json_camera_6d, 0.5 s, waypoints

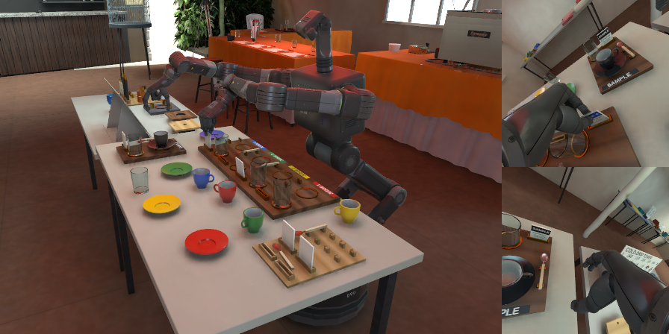R -407 -260 1733, -1 91 40, -100 -2 2, 72, tips 15 3 124, 24 90 125, 6 90 125, -10 40 66, -21 39 59. L -179 -140 1623, -7 92 38, 82 -16 55, 0, tips 15 -37 125, 17 -51 126, 7 -44 66, -10 -42 59, -21 -41 54. Base. Camera 622, 1 -91 -40
{"right": {"position": [-0.407, -0.260, 1.733], "rotation": [-0.023, 0.404, -0.914, -1.000, -0.017, 0.017], "gripper": 0.072, "thumb": [0.015, 0.003, 0.124], "index": [0.024, 0.090, 0.125], "middle": [0.006, 0.090, 0.125], "ring": [-0.010, 0.040, 0.066], "little": [-0.021, 0.039, 0.059]}, "left": {"position": [-0.179, -0.140, 1.623], "rotation": [-0.564, -0.357, 0.745, 0.823, -0.161, 0.545], "gripper": 0.000, "thumb": [0.015, -0.037, 0.125], "index": [0.017, -0.051, 0.126], "middle": [0.007, -0.044, 0.066], "ring": [-0.010, -0.042, 0.059], "little": [-0.021, -0.041, 0.054]}, "base": [0.000, 0.000, 0.000]}

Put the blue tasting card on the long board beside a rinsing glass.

{"right": {"position": [-0.407, -0.260, 1.733], "rotation": [-0.023, 0.405, -0.914, -1.000, -0.018, 0.017], "gripper": 0.072, "thumb": [0.015, 0.003, 0.125], "index": [0.024, 0.090, 0.125], "middle": [0.006, 0.090, 0.125], "ring": [-0.010, 0.041, 0.066], "little": [-0.020, 0.038, 0.059]}, "left": {"position": [-0.179, -0.135, 1.625], "rotation": [-0.564, -0.356, 0.745, 0.823, -0.161, 0.545], "gripper": 0.000, "thumb": [0.016, -0.045, 0.123], "index": [0.017, -0.046, 0.124], "middle": [0.006, -0.044, 0.066], "ring": [-0.010, -0.041, 0.059], "little": [-0.021, -0.040, 0.054]}, "base": [0.000, 0.000, 0.000]}
